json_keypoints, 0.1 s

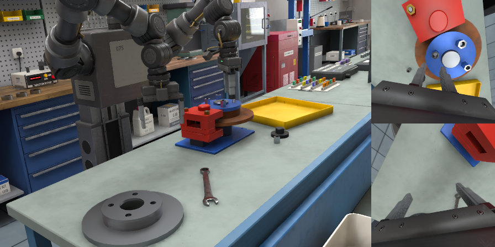R 419 -160 140, 0 -1 -100, 59 80 -1, 110. L 473 137 185, 0 0 -100, -81 59 0, 34. Base. Camera 1211 -940 459, -64 71 -29, 76 65 -7
{"right": {"points": [419.6, -159.5, 260.2, 380.9, -212.5, 140.6, 458.0, -107.9, 139.9]}, "left": {"points": [472.4, 137.1, 305.5, 450.9, 152.9, 185.4, 494.9, 121.1, 185.6]}, "base": [0.0, 0.0, 0.000]}

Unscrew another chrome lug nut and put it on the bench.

{"right": {"points": [419.4, -159.8, 260.1, 380.8, -212.9, 140.5, 457.9, -108.2, 139.8]}, "left": {"points": [430.7, 126.3, 306.3, 418.3, 150.0, 186.3, 443.9, 102.2, 186.4]}, "base": [-0.1, 0.0, 0.000]}
